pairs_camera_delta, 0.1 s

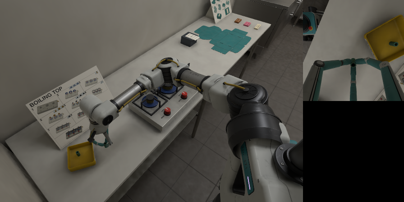R -236 218 956, -1 68 73, -75 -49 44, 11, tips 0 -13 198, 10 6 199, -10 5 199. Base. Camera 946, 1 -68 -73

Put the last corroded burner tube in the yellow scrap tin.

position x=-69 y=+13 z=-23 rotation rx=+0.1 ry=-0.4 rz=+0.3 grip=-11 thumb thumb_x=+0 thumb_y=+8 thumb_z=-3 index index_x=-13 index_y=-6 index_z=-5 middle middle_x=+13 middle_y=-7 middle_z=-5 | base forward=+0 left=+0 turn_left=+0.0
